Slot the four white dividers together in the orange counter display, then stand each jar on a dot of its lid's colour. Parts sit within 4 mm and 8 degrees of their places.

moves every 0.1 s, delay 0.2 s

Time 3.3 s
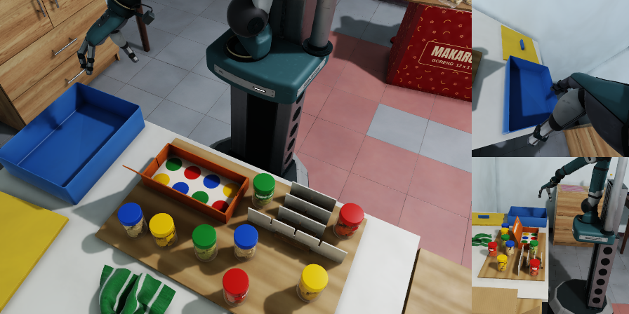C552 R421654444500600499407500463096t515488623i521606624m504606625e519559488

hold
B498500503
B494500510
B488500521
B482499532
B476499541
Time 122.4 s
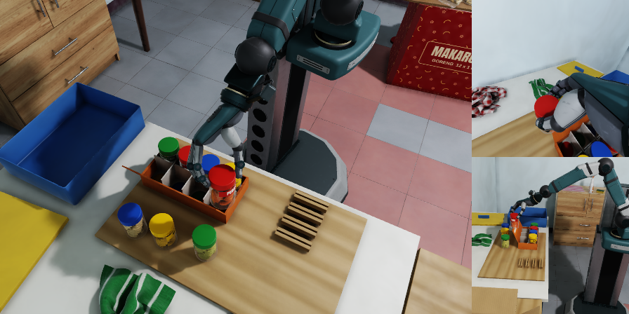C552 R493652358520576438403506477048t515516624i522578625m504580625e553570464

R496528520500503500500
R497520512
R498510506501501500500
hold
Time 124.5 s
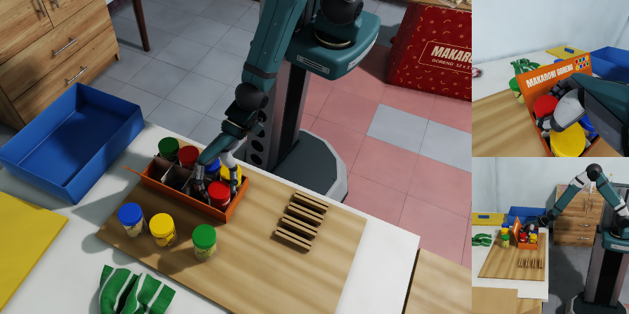C552 R490691372516577438402506482048t516516624i522578625m505579625e542580454

Rt500505500i500497500m500498500
Rt500499500i500501500m500501500
Rt500497500i500503500m500503500
Rt500496500i500505500m500505500
Rt499494500i500506500m500507500
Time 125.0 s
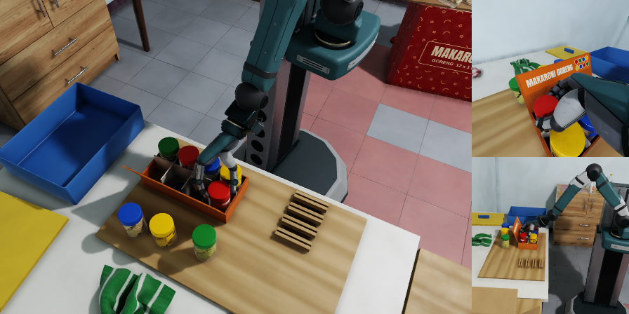C552 R490691372516577438402506482050t516515624i522579625m505580625e541580454

Ri499503500m499507500
Rt499498500m499507501
hold
Rm499505501
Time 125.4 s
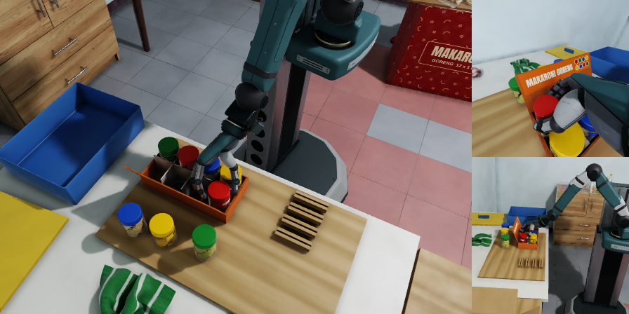C552 R490691372516577438402506482061t516509624i522585625m505585625e541580454

R500499500
R500492500
R500484499m499504500
R500474498m500497500
R499467495502499500500t500498500i500502500m500497500
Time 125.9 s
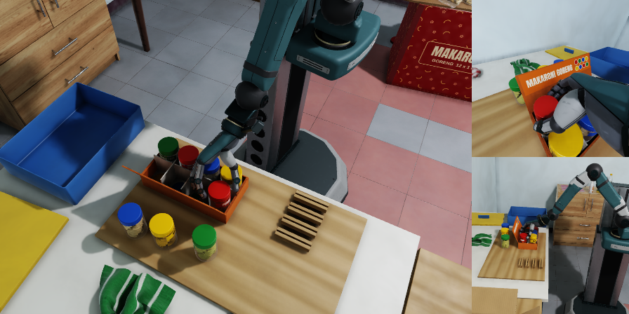C552 R490689372516577438402506482063t515509624i521585625m504589626e542579455

R497462486505496500500
R494461477508494500500
R492470468511492500500
R491482463512490500500
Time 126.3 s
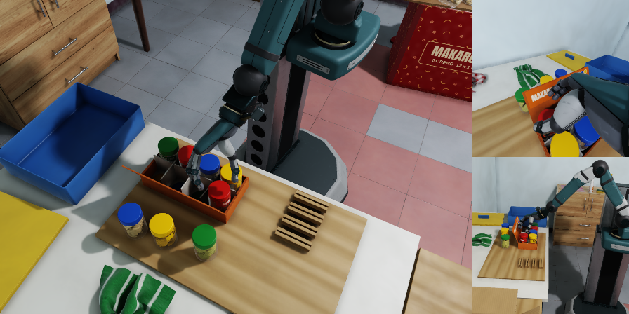C552 R489676369517579441402507480064t515508624i521586625m504587626e546574460

R490498461512490500500
R491512463512490500500
R492524469510491500500
R494529474507493500500
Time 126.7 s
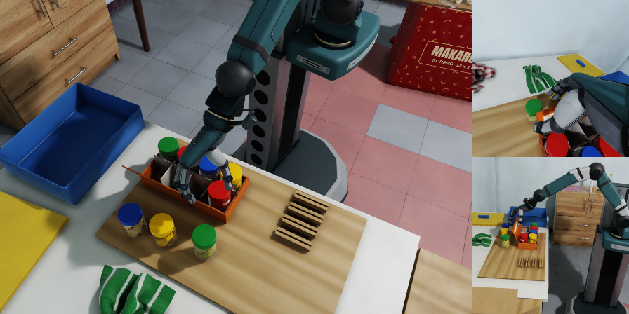C552 R485668355525588459406512468065t515507624i521587625m504587626e544580453

R496525482505495500500
R497518489503497500500
R498509495
hold
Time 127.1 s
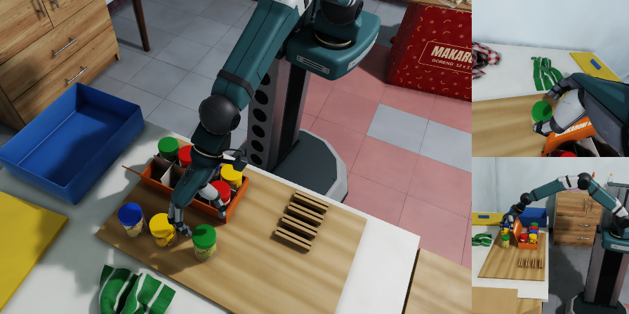C552 R483679344530592474410517459065t515507624i521587625m504587626e537594441

hold
hold
hold
hold
